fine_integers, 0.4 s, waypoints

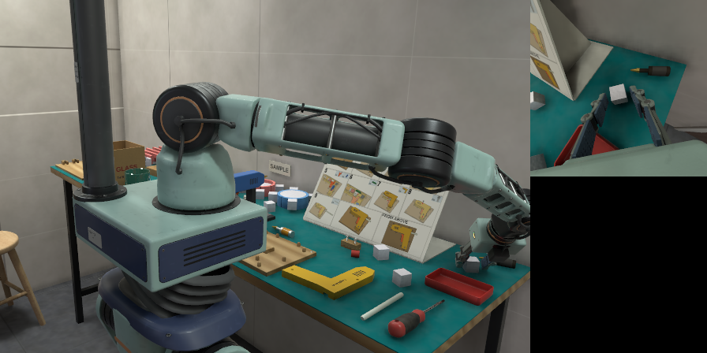R 703 -221 31, 52 46 -72, 65 -76 -1, 50. Base. Camera -406 -627 520, 67 70 -26, 73 -68 2
70292,-22060,3136,-25191,-9359,-10182,5026,0,0,0

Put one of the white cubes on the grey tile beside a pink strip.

70708,-21794,2608,-25195,-9376,-10185,5026,-9,8,0
